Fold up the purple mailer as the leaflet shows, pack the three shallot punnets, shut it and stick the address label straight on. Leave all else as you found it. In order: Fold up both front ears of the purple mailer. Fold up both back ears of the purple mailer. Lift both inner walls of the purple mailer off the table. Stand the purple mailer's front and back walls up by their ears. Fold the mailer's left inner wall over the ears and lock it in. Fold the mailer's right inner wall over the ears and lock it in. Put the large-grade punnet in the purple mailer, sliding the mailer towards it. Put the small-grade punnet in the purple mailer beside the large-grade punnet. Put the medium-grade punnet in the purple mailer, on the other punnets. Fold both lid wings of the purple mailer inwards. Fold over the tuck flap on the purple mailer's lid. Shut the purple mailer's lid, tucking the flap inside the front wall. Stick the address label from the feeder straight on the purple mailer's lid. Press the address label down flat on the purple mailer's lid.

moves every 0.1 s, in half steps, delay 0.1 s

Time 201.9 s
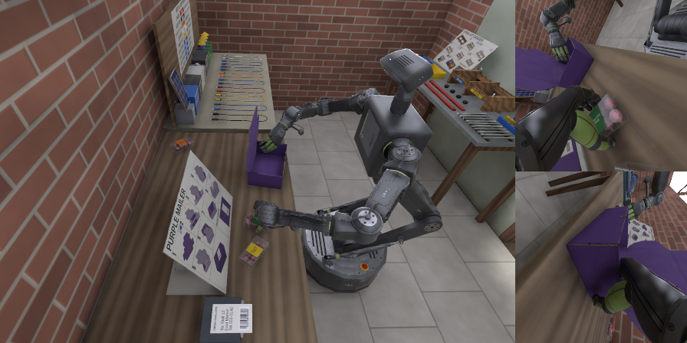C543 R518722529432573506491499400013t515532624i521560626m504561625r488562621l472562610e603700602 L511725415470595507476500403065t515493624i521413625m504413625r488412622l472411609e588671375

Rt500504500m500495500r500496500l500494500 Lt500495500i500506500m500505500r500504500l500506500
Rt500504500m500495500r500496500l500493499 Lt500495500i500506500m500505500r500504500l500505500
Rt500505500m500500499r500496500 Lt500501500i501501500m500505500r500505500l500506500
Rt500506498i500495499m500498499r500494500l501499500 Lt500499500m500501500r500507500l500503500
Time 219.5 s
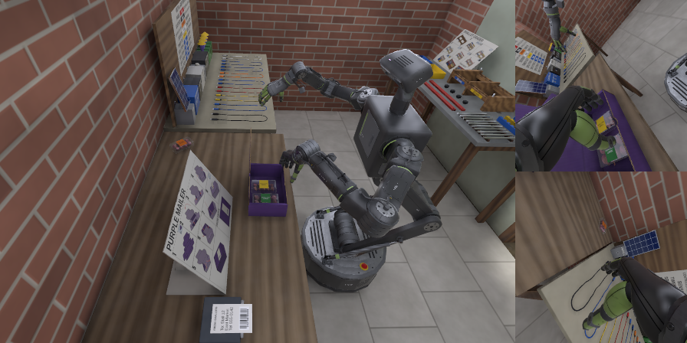C543 R521687584484592535409500458096t515488623i521605624m504607625r487607622l472604602e599679616 L539692452482598499509500400069t515495625i521412626m504412626r487411622l473413610e592656370

B538490557
B543489564
B546488567
B545488566
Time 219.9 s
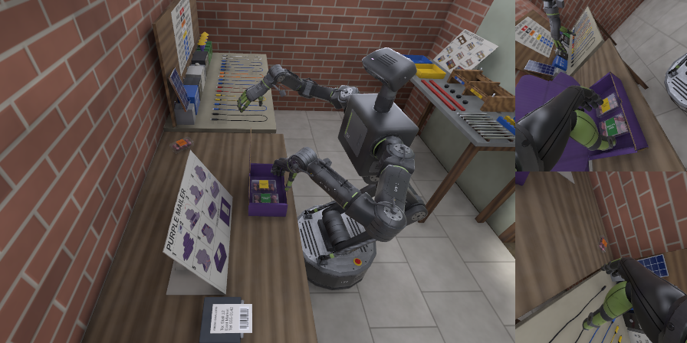C543 R488687564478593531418500442096t515488623i521605624m504607625r487607622l472604602e558679609 L530692437483598495527500404069t515495625i521412626m504412626r487411622l473413610e598656366

B541490561
B534491553
B526493540
B516495525
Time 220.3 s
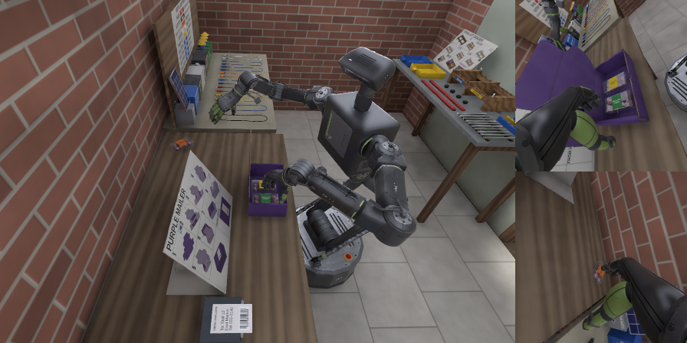C543 R458688537473593527431501428096t515488623i521605624m504607625r487607622l472604602e524679596 L523693420485599492545500410069t515495625i521412626m504412626r487411622l473413610e603656364

hold
hold
hold
hold
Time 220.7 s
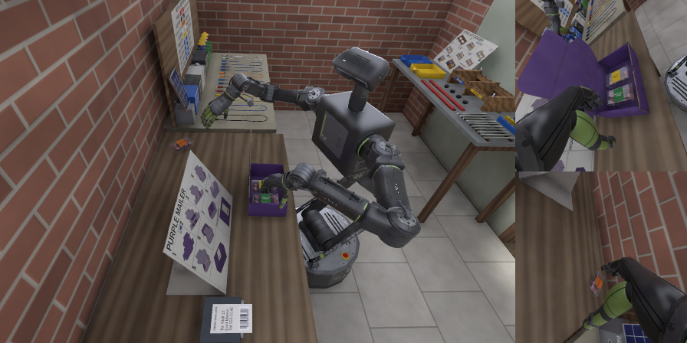C543 R457687535472592526432500427096t515488623i521605624m504607625r487607622l472604602e521679595 L524692419484598492546500411069t515495625i521412626m504412626r487411622l473413610e604656364

hold
hold
hold
Ri500501500
Rt500496499i500505498m500502499
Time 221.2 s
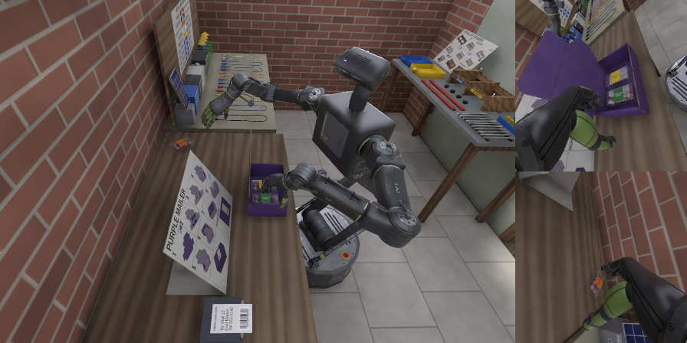C543 R457687535473593526432501427096t515487623i521606624m504607625r487607622l472604602e521679595 L523692419484598492546500411069t515495625i521412626m504412626r487411622l473413610e603656364

Rt500489494i500513493m500509495r500506497l500503498
Rt500482489i499519488m500513491r500514492l499509494
Rt499482487i499518487m500520486r500516489l499513490
Rt500487490i500513488r500516487l498518484
Rt500493494m500510492
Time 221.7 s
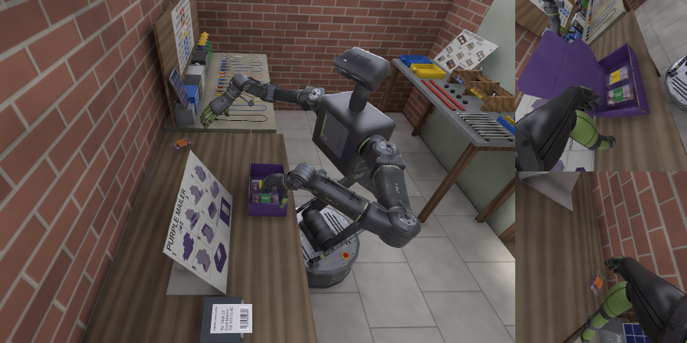C543 R457687535473593526432501427096t514468611i521625612m504624613r487621613l471614595e521679595 L523692419484598492546500411069t515495625i521412626m504412626r487411622l473413610e603656364

Rr500507494
Rt499499499l499504496
R493504500t500504504i500494505m500495505r500496504l501496504
R463518502501502502500i500494505m500495505
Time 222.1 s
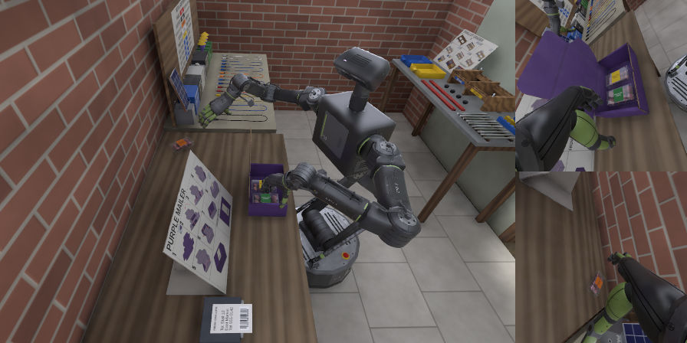C543 R456688535472593526432501427096t514464608i521628609m504629609r487629606l470623586e521679595 L523692419484598492546500411069t515495625i521412626m504412626r487411622l473413610e603656364

R433532503t501504504i500494505m500495505r500495504l501498503
R419536504502502503500t500504503m500496503r500496503l501499502
R419534504502504503500t500502500m500499500
R419534504502504503500t500505502i500496501m500498500
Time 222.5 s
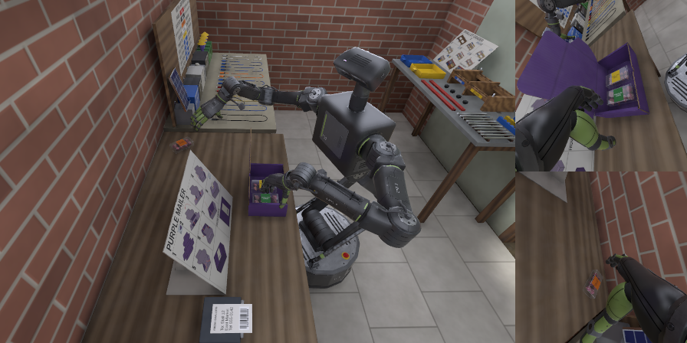C543 R439695536472592528430501428096t515470613i521622613m504624614r487623611l471619590e516682588 L523692419484598492546500411069t515495625i521412626m504412626r487411622l473413610e603656364

R419536504503504505500t500501500i500499500m500499500
R419536504t500503502i500497502m500497502
R419536504502502503500t500507504i500496503m500496502
R419536504503504505500t500510506i500493504m500496502
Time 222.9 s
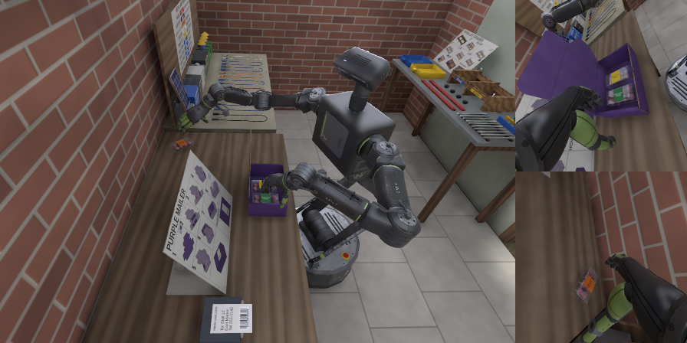C543 R424702537472591530429501430096t515473614i521620615m504622615r487623611l472618592e510684577 L523692419484598492546500411069t515495625i521412626m504412626r487411622l473413610e603656364

R427532501t500498499i500502499m500501500
R458518501t500494496i500506497m500503499
Rt500493496i500506497
hold
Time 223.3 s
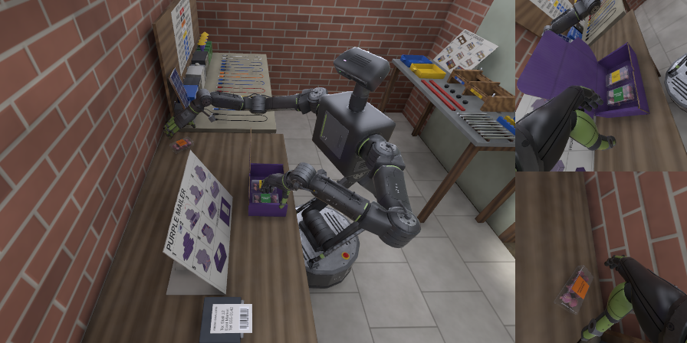C543 R411707537471590532428501431096t515473614i521621615m504622615r487623611l472618592e507683570 L523692419484598492546500411069t515495625i521412626m504412626r487411622l473413610e603656364

hold
hold
R500504500t500501500i500498501m500499501r500499501l500499501
R497526499t500502501m500499500r500497502
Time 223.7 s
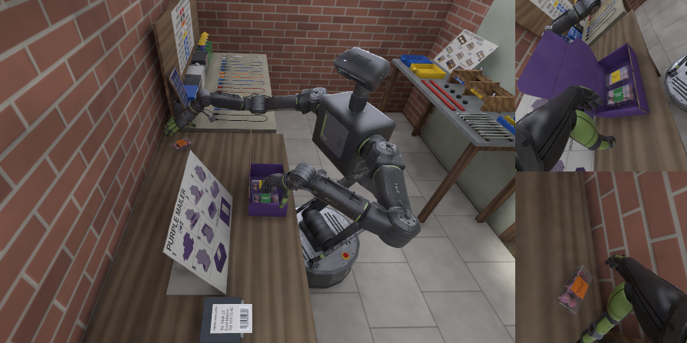C543 R411707537470590532428500431096t515472614i521621614m504622615r487622612l472618592e507683570 L523692419484598492546500411069t515495625i521412626m504412626r487411622l473413610e603656364

R496550500t500506503i500496502m500498501l500499501
R496556500t500502501i500499500m500499500
R497550499t500507504i500497502m500499501
R500544500t500511505i500495502m500497501
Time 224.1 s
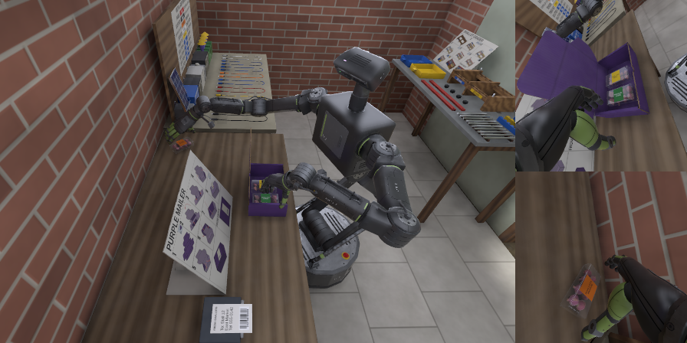C543 R410719537470590532428500431096t515479617i521618616m504620616r487620613l472617593e508687569 L523692419484598492546500411069t515495625i521412626m504412626r487411622l473413610e603656364

R500538500t500512505i500494503
R502536499t500494497i500503499m500502500
R502532499i500505499m500501501
R503520501
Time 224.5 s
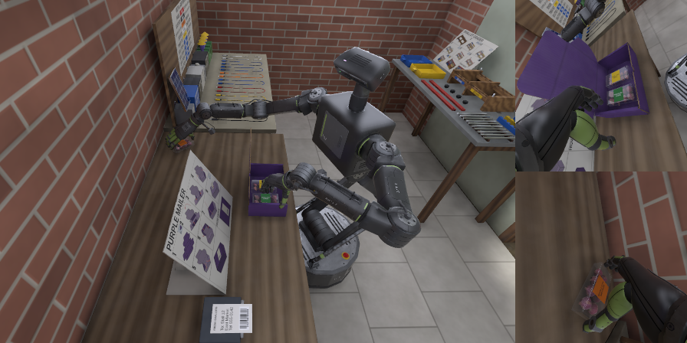C543 R410726537470590532428500431096t515479617i521618617m504620617r487620613l472617593e509690568 L523692419484598492546500411069t515495625i521412626m504412626r487411622l473413610e603656364

hold
R501500502
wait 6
Rt500504503i500492505m500495504r500496503l500495504
Rt500505503
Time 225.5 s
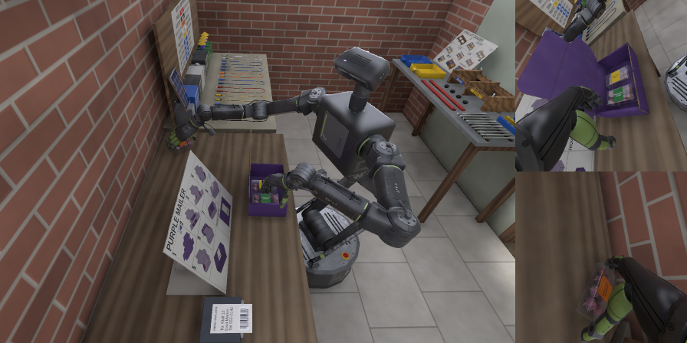C543 R410727537470590532428500431096t515476616i521618618m504618618r487619614l472615594e509690568 L523692419484598492546500411069t515495625i521412626m504412626r487411622l473413610e603656364

Ri500497501m500494503r500496503l500495504
R500500500t500501501m500494503r500496503l500495504
Rt500497498m500494503r500495503l500495504
R502500499r500495503l500495503
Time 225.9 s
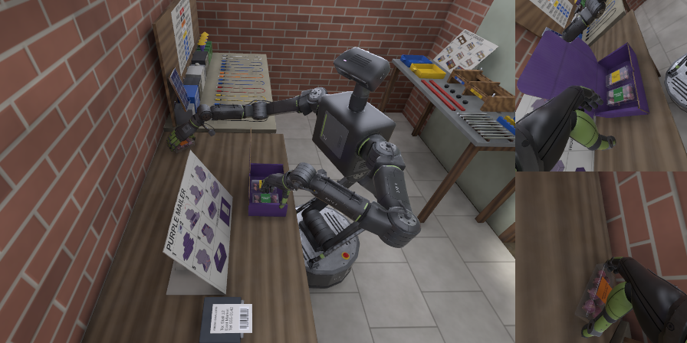C543 R410726537470590532428500431096t515478618i521615619m504610623r487613618l472608600e509690568 L523692419484598492546500411069t515495625i521412626m504412626r487411622l473413610e603656364

Rm500495502r500495503l500494504
Rm500495502r500495502
Rm500496501r500495502
Rm500495501r500495501l500498501
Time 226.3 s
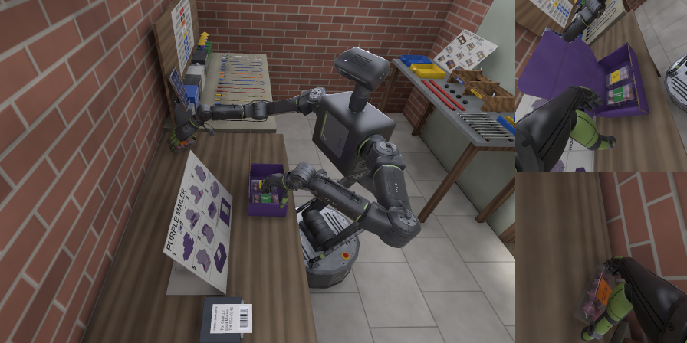C543 R410726537470590532428500431096t515476616i521615619m504605625r487607621l472603603e509690568 L523692419484598492546500411069t515495625i521412626m504412626r487411622l473413610e603656364

Rm499500500r500499500l500501500
Rt500506503i500497501m500499500
Rt501512505i500494502m500497500r500501500
Rt501515506i500493503m500495501
Rt500511503i500495502m500492501r500496501
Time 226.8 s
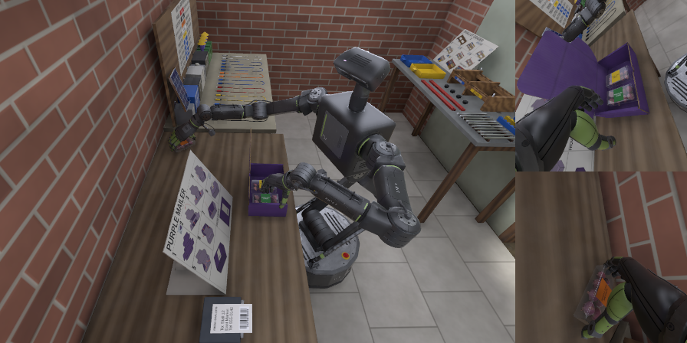C543 R410726537470590532428500431096t515482619i521611620m504606625r487607621l472602604e509690568 L523692419484598492546500411069t515495625i521412626m504412626r487411622l473413610e603656364

Rm500489501r500494502
Rt499506501i500495502r500496501
Rt499505501r501494502
Rt498505501
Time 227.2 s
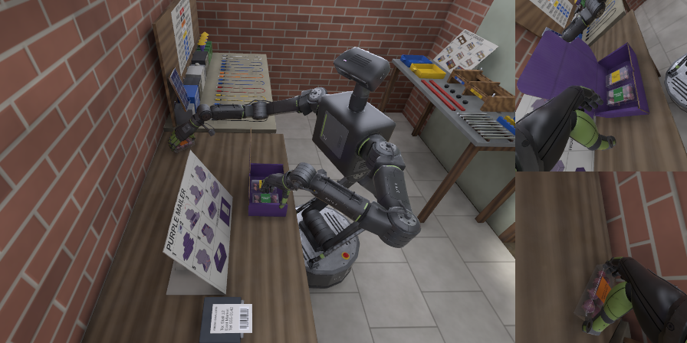C543 R410726537470590532428501430096t516484620i521610621m504606625r487606622l472602604e509690568 L523692419484598492546500411069t515495625i521412626m504412626r487411622l473413610e603656364

R503492501
R501472502
R504452502
R510446501t496505501m501490501r500496501
R517444501
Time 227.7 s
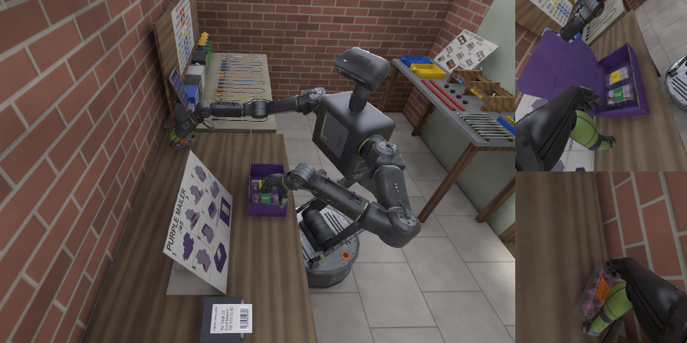C543 R411719537470590532428500430096t516484620i521610621m504606625r488606622l472602604e508688570 L523692419484598492546500411069t515495625i521412626m504412626r487411622l473413610e603656364

R527440502
R542442502500498500500
R553446501500494500500
R568456502500488500500
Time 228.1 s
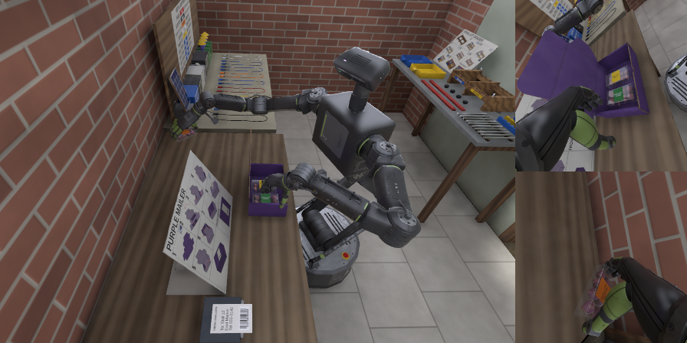C543 R418706537469590531429500430096t515483620i521609621m504605625r487606622l472602604e510685576 L523692419484598492546500411069t515495625i521412626m504412626r487411622l473413610e603656364

R582468502500480500500t496504501m501490501e535492566
R592478503500474500500e542488573
R596482505500472500500
R598484504499472498500
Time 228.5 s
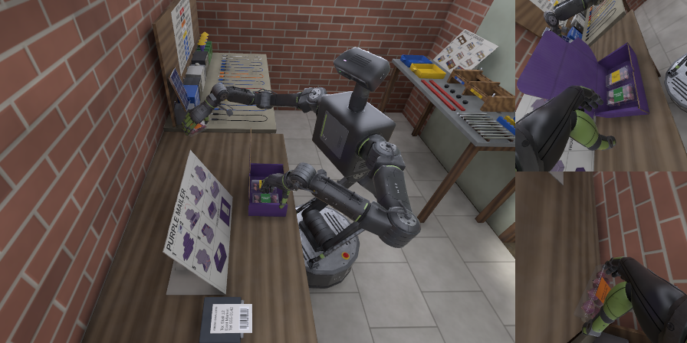C543 R435699537464589526441500419096t514482619i521609621m504605625r487605622l472602603e520683592 L523693419484598492546500411069t515495625i521412626m504412626r487411622l473413610e603656364

R598484504501472497500
R577488501501478497500
R536496501499488498500t499505501m500490501r501496501
R509502499
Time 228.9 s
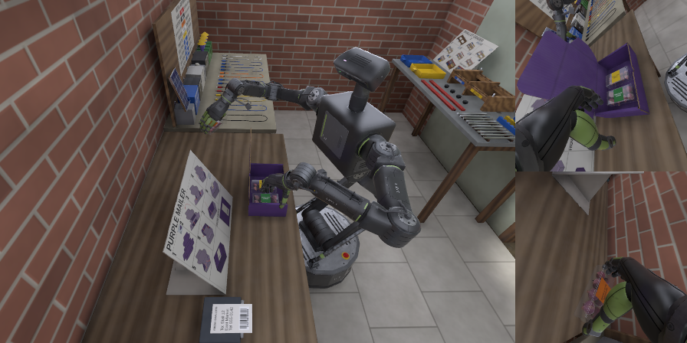C543 R453696537460590519457500410096t514482619i521609621m504605625r488605622l472602603e528678602 L523692419484598492546500411069t515495625i521412626m504412626r487411622l473413610e603656364

hold
hold
B498503497
B493511487
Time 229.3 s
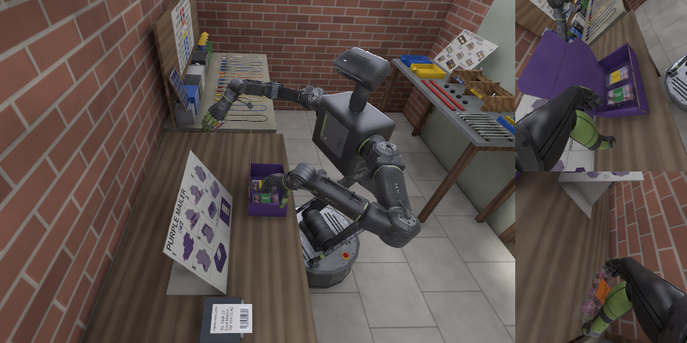C543 R453696537460590519457500410096t515482619i521609621m504605626r488605622l472602603e529678602 L523692419484598492546500411069t515495625i521412626m504412626r487411622l473413610e603656363

B486522474
B479533461
B474542452
B471549445
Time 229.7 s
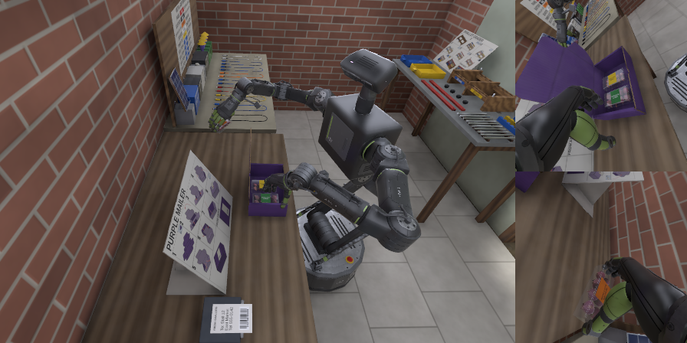C543 R468696544463590522449500414096t515482619i521609621m504605626r488605622l472602603e554678600 L527692419484598493537500407069t515495625i521412626m504412626r487411622l473413610e602656355

B470551442
B470550442
B472547446
B475541453
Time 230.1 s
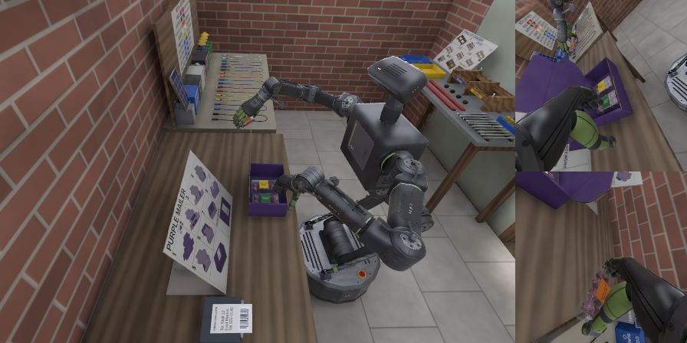C543 R503696552467590529433500426096t515482619i521608621m504605626r488605622l472602603e593678592 L536692418483598497519500402069t515495625i521412626m504412626r487411622l473413610e597656342

R498502501 B480532463
B487521475
B494510488
hold
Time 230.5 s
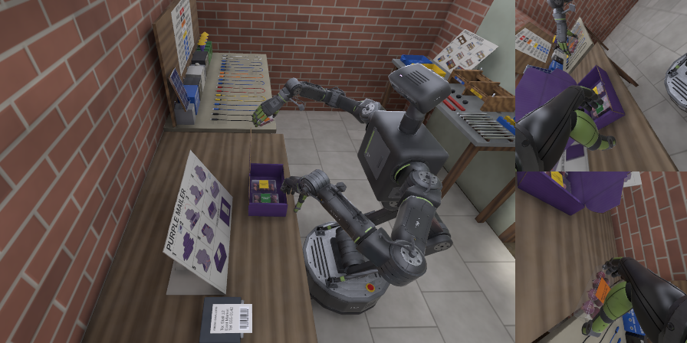C543 R518695553470590532427500432096t515482619i521608621m504605626r488605622l472602603e611678586 L540692417482598498511500401069t515495625i521412626m504412626r487411622l473413610e594656336

hold
hold
hold
R504502455500490500500 L495500492510488494500t500497500i500503500m500503500r500504500l500499499
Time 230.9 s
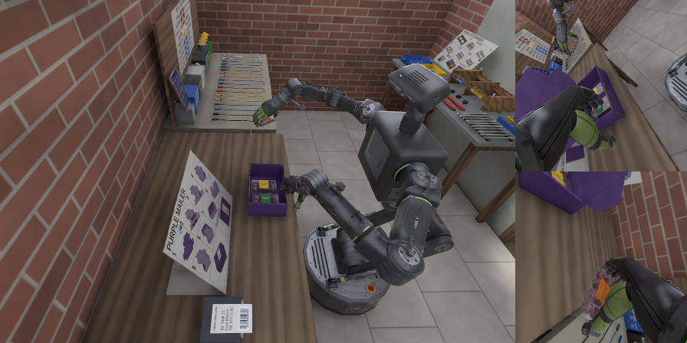C543 R517696553470590532427500432096t515482619i521608621m504605626r488605622l472602603e610678586 L539692417483598498511500401069t515495625i521412626m504412626r487411622l473413610e594656337

R503504412500478500500 L484498486520476490500t500489500i500511500m500512500r500512500l500508499
R503504394500474500500 L481498481523472488500t500489500i500511500m500512500r500512500
R504504395500474500500 L482498483523472488500t500489500i500510500m500507500r500505500l499506499
R505504397500474500500 L483498485523472488500t500497500m500504500r500504500l499502499
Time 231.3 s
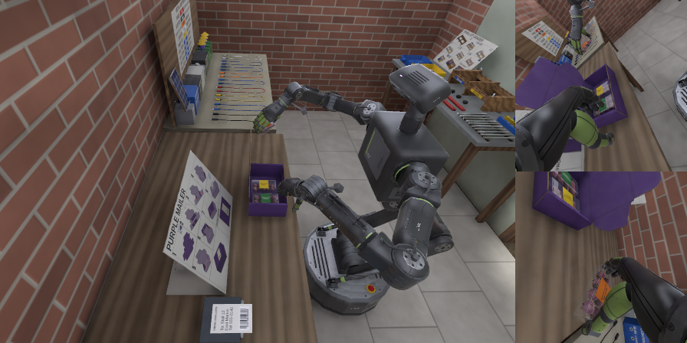C543 R517697532465590526441500420096t515482619i521608621m504604626r488605622l472602603e601684580 L536692414491599512531514406046t515484625i521423626m504423626r488422622l473421609e599659334

R503504398500474500500 L483498485523472488500t500497500
R503504398500474500500 L482498483523472488500i500502499m500502499l500501500
R502504396498476501500 L482500483523472488500t500493499i500504499m500503499
R503504398498476501500 L485500484523472488500t500499500i500499500m500501500
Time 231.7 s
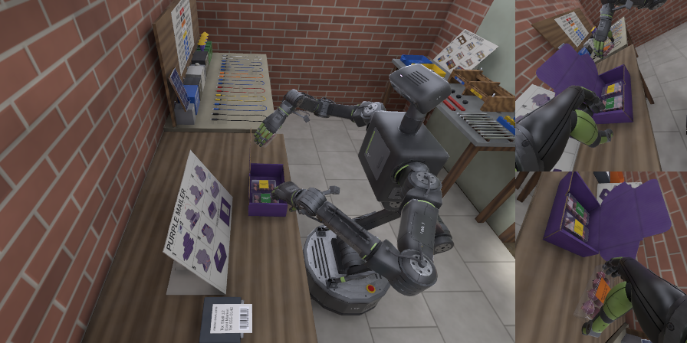C543 R518697512461590520455500411096t515482619i521608621m504604626r488605622l472602603e589689571 L532691412495597526549524416040t515481625i521427625m504425625r488425622l472423609e603661332

R505504397500474500500 L483498485523472488500
R503504398500474500500 L483498485521472489500m500499500
R503504398500474500500r500496501 L485498484521472489500
R503504398498474501500 L486500485523474488500
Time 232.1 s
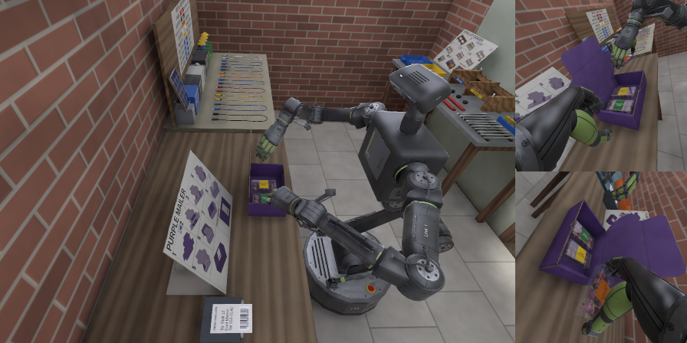C543 R518698485458590511476500403096t515482619i521608621m504604626r488605622l472602603e577691557 L528690408497590543570532436040t515481625i521425625m504426625r488425622l472423609e608662330

R505504400498476501500 L484500486523474488500
R503504401500476500500 L484500486523472488500
R503506405500476500500 L485498484523472488500
R504520421498480501500 L486500485523472488500
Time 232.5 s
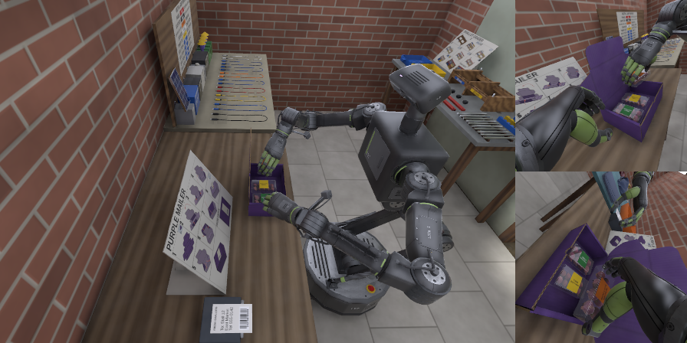C543 R518699465457590504492501400096t515482619i521608621m504604626r488605622l472602603e568691542 L525689405495583556583535456040t515481625i521425625m504426625r488425622l472423609e611663328

R504536443498484501500 L486500485522472486500
R502552470 L487500487520472487500e513488494
R501560490 L487500487521472489500e514490496
R501556502 L487498487523472488500
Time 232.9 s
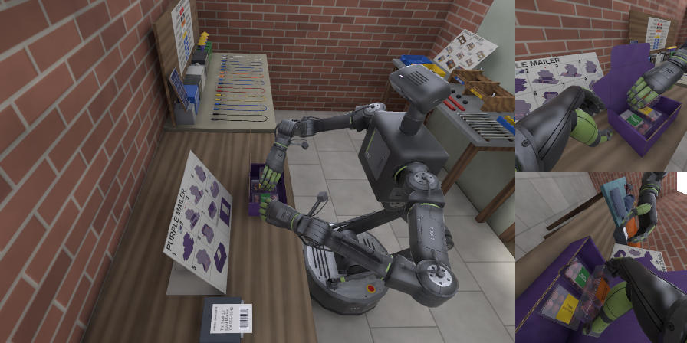C543 R518709454457590499502500400096t515482619i521608621m504604626r488605622l472602603e569696537 L520689402489571569594531484040t515481625i521425625m504426625r488425622l472423609e614662327

R501546502 L487500487523472488500
R501538502 L485500488521472489500
R501530502 L486500485521474489500
R501516502 L486500485523474488500
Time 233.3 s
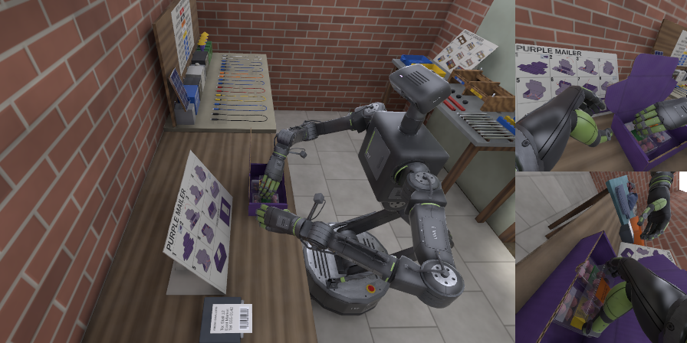C543 R518717454456590499502500400096t515482619i521608621m504604626r488605622l472602603e572700538 L517688399480561576597524506040t515481625i521425625m504426625r488425622l472423609e616661327

R501506502 L487498487522472486500
R501502502 L488498489522472486500
L485500488524472485500
L485502488523470488500
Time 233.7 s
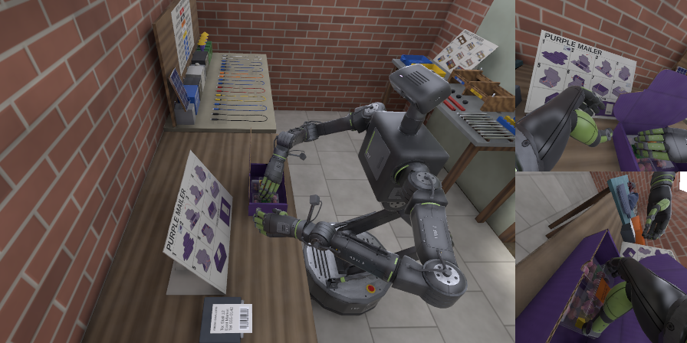C543 R518718454456590499502500400096t515482619i521608621m504604626r488605622l472602603e572701538 L513687396468549581594509532040t515481625i521425625m504426625r488425622l472423609e617661327

L486500490521472489500
L493498493515484493500
hold
R501502502501500502500i501498500 L500500500500498500500
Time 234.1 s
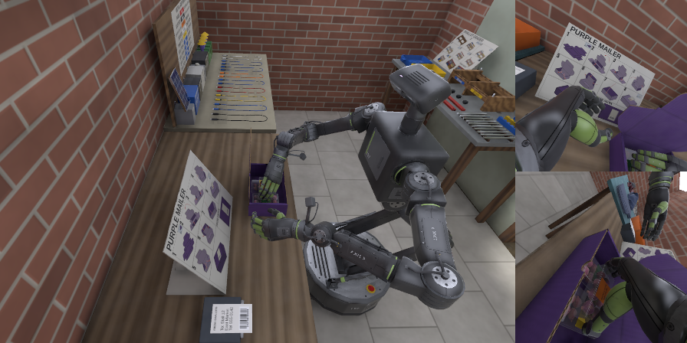C543 R518718454456590499502500400096t515482619i521608621m504604626r488605622l472602603e572701538 L511687394460542582590500544040t515481625i521425625m504426625r488425622l472423609e617663327

hold
hold
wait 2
L502502503
R501502502
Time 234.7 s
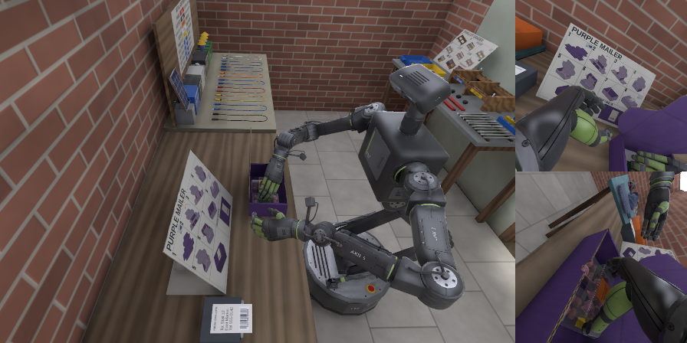C543 R518719455456590499502500400096t515482619i521608621m504605626r488605622l472602603e572701538 L511687394460542581590500544040t515481625i521425625m504426625r488425622l472423609e617663327

L502502503
hold
R501502502
hold
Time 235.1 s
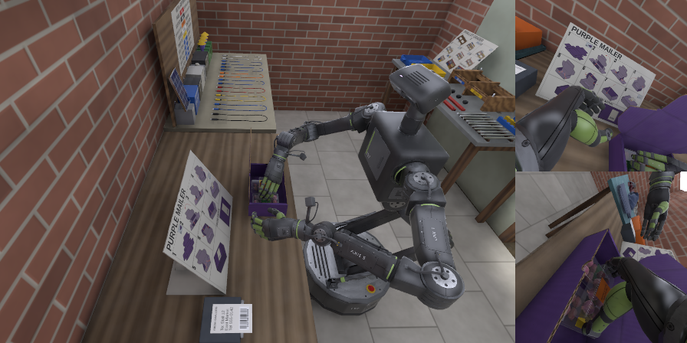C543 R518719455456590499502500400096t515482619i521608621m504605626r488605622l472602603e572701539 L511687394460542581590500544040t515481625i521425625m504426625r488425622l472423609e617663327

Rt499503502i500500501m501495501r500498501l500501500
Rt500499500i500499500m500499500r500500501
R501502502t498498499i500502498m500502499r500502499l500501499
Rt500497498i500504497m500504498r500504498l500503498
Rt503494496i500510494m500513492r500514491l500511493
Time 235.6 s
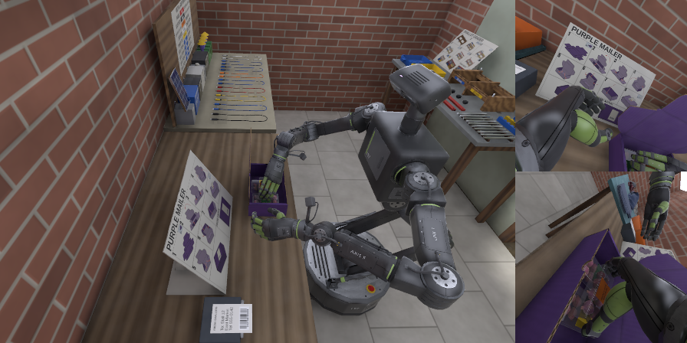C543 R518719455456590500502500400096t515479618i521609620m504606625r488606622l472603603e572701539 L511687394460542581590500544040t515481625i521425625m504426625r488425622l472423609e617663327

Rt501494496i500509496m500512492r500512493l500511493
Rt497497498i500505499m500510494r500510494l500509493
Rt498500499i500502500r500504497l500505495
Rl499504497
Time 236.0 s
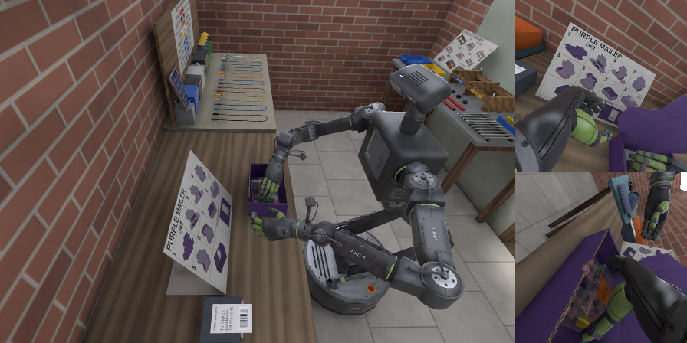C543 R518719455456590500502500400096t514474615i521619616m504619617r487620614l472614595e572701539 L511687394460542581590500544040t515481625i521425625m504426625r488425622l472423609e617663327

Rt501500500
R501498502i500501500
R501492502
R502474499
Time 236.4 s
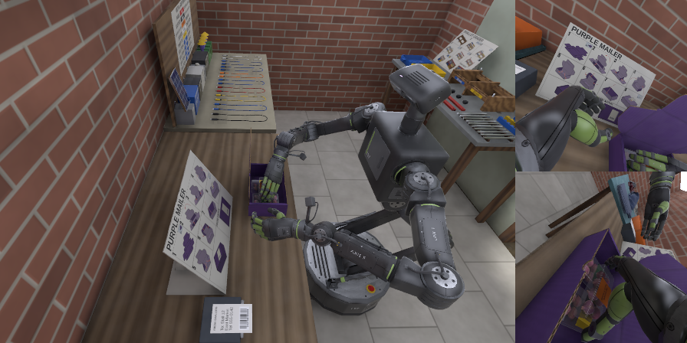C543 R518718455456590499502500400096t515474615i521620616m504620617r487621613l471617592e572700539 L511687394460542581590500544040t515481625i521425625m504426625r488425622l472423609e617663327

R503450498
R503450498
R503476501
R501496502
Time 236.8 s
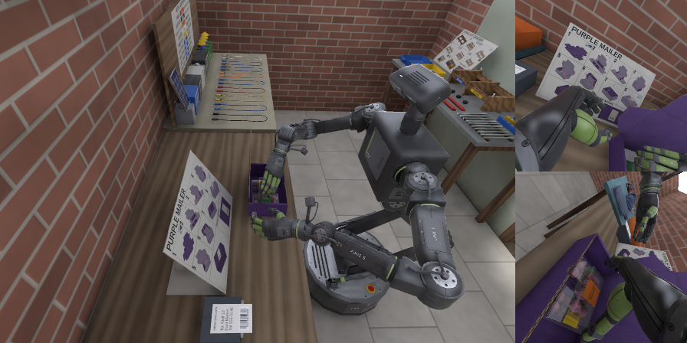C543 R518709454456590499502500400096t515474615i521620616m504620617r487621613l471617592e569696538 L511687394460542581590500544040t515481625i521425625m504426625r488425622l472423609e617663327

hold
hold
R508466512499502498500t500508505i500487508m500488508r500488508l501489509 L495500503497506499500
R513434525495504496500t500512507 L490498506494510499500
R512444533487510491500i500485507m500487506r500488507l500489508 L488496508494512499500
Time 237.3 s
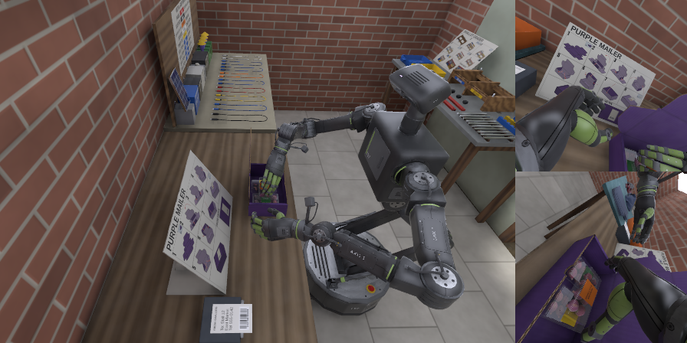C543 R519704456457590499501499400096t515478618i521614620m504615621r487615617l472612597e568693539 L510687395462544582591500542040t515481625i521425625m504426625r488425622l472423609e615662327

R507472536480518487500i500485503m500487502r500487503l500489507 L490498506494512499500
R502486537479522485500t500505502i500489502m500488501r500488501l500490505 L488498508494510499500
R499490536478524484500t500512503i500489501m500487501r500488500 L487496506494510499500
R499492536476524485500t500510502i500487500m500487500r500489500 L489496505494512499500
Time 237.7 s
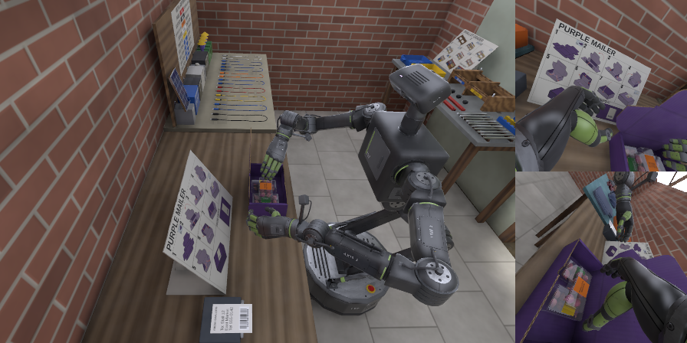C543 R521697464466594490483484403090t515490623i521595626m504596625r488597622l472597606e572695546 L507686396471548583594500533040t515481625i521425625m504426625r488425622l472423609e611660328

R501492535476522485500i500489500m500488500r500488500l500497502 L490498506494512499500e482490505
R501492535476522485500t500511500i500490500m500488500r500488500l500486503 L490498506493510500500e480492506
R500492538476524485500t500512500i500489500m500488500r500488500l500481503 L489498505493510500500e481496507
R502492537478524484500t500511500i500494500m500490500r500490500 L489498505494512499500
